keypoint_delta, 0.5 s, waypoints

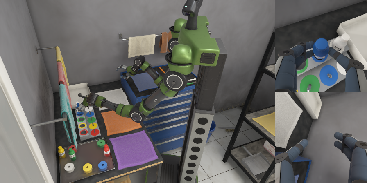R -148 873 1513, -86 37 35, -35 -93 14, 60, tips 0 -39 146, 12 38 147, -12 38 147. L -445 1001 1200, -69 71 12, 17 0 99, 29, tips 0 23 145, 12 -23 147, -12 -23 146. Base. Camera 1104, 0 58 82, 100 0 0

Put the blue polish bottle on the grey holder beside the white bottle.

R500499501498497498500506496t500501500i500500500m500500500 L499522498498501488503501515t500489497i500511497m500510497 B500500500
